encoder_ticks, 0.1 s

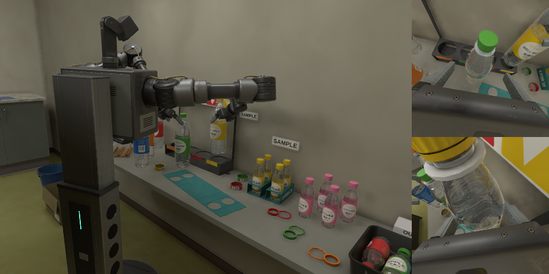R joints 107 72 -119 111 -23 12 -99, 564 -328 308, 50 64 -59, 79 -61 0, 92. L joints 116 -16 -115 120 -68 -38 24, 478 -88 293, 68 -30 -67, -40 -92 0, 110. Torso joints 778. Base. Camera -902 -776 629, 91 33 -27, 35 -94 4
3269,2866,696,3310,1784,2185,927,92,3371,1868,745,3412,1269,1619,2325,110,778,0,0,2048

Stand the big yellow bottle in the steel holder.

3244,2870,693,3290,1808,2204,903,79,3372,1867,745,3417,1265,1619,2334,110,778,0,0,2048
